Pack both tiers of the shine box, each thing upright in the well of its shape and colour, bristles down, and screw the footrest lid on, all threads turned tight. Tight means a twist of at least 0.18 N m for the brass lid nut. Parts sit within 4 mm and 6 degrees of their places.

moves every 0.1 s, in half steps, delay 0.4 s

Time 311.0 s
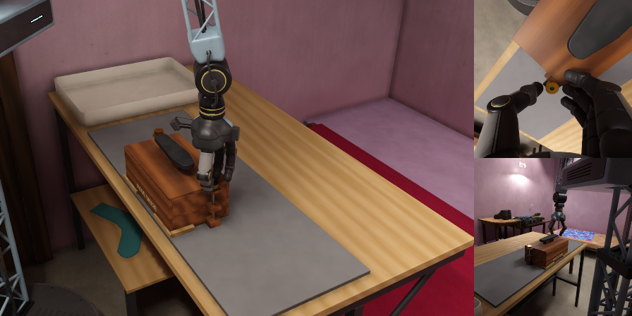C530 R489681540500600503517497598037t500469676i530528678m500529678r470528678e459500534

R502504498500388500500
R500504500500386500500e499514460
R500502500500400500500
R502500498500446500500
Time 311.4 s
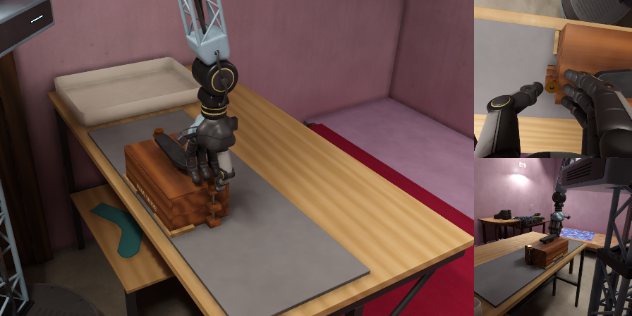C530 R489681540498600502435497576037t500469676i530528678m500529678r470528678e458501526

R500500500500486500500
hold
hold
hold
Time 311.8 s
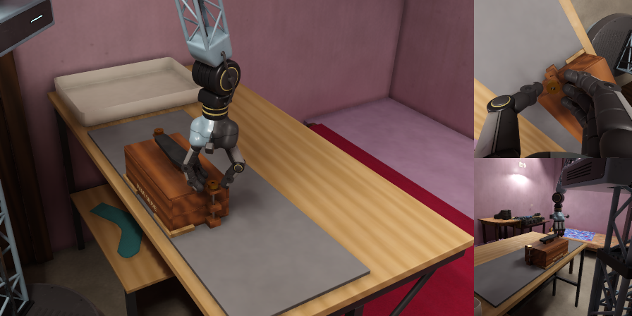C530 R489681540498600500400498509037t500469676i530528678m500529678r470528678e458504517

R500500500
R500502502
hold
hold
